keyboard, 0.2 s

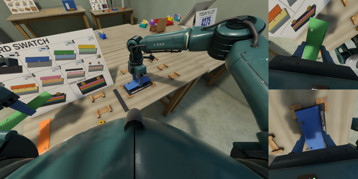R 19 391 373, 7 99 -11, 52 -13 -84, 59. L -383 286 144, -1 100 0, 90 1 -43, 53. Base. Head 0 52. Camera 418, 0 78 62, 100 0 0

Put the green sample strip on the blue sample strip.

R> f4 i3 j2 x8 L> x8
